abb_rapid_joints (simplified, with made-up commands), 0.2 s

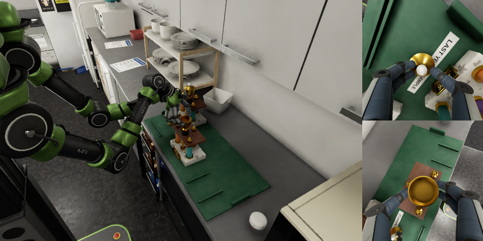R joints -34 29 96 -27 -83 168, 628 5 1227, 23 -44 -86, -88 -47 1, 51, tips 0 -34 145, 12 34 147, -12 35 146. L joints -1 24 78 -19 -66 -149, 675 248 1045, 0 -1 -100, 89 46 0, 30, tips 0 24 145, 12 -23 146, -12 -22 146. Torso joints 827. Base. Camera 241 -701 1856, 36 70 -62, 89 -46 -1
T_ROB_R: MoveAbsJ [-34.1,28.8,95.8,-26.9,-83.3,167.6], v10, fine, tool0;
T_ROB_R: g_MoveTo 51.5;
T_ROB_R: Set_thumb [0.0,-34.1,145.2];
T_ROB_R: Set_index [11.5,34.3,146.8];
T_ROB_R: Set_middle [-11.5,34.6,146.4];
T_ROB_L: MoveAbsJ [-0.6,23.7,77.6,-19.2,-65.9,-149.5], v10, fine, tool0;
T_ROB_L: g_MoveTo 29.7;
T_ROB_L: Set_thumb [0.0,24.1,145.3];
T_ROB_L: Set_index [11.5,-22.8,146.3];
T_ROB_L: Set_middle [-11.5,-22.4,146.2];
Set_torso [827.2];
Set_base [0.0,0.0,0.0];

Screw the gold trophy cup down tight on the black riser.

T_ROB_R: MoveAbsJ [-34.1,28.7,96.1,-26.5,-83.4,167.0], v10, fine, tool0;
T_ROB_R: g_MoveTo 36.6;
T_ROB_R: Set_thumb [0.0,-30.1,144.2];
T_ROB_R: Set_index [11.5,30.3,145.9];
T_ROB_R: Set_middle [-11.5,30.6,145.4];
T_ROB_L: MoveAbsJ [-0.6,23.6,77.7,-19.2,-65.9,-149.4], v10, fine, tool0;
T_ROB_L: g_MoveTo 30.3;
T_ROB_L: Set_thumb [0.0,24.4,145.3];
T_ROB_L: Set_index [11.5,-23.2,146.4];
T_ROB_L: Set_middle [-11.5,-22.8,146.2];
Set_base [0.0,0.1,0.0];
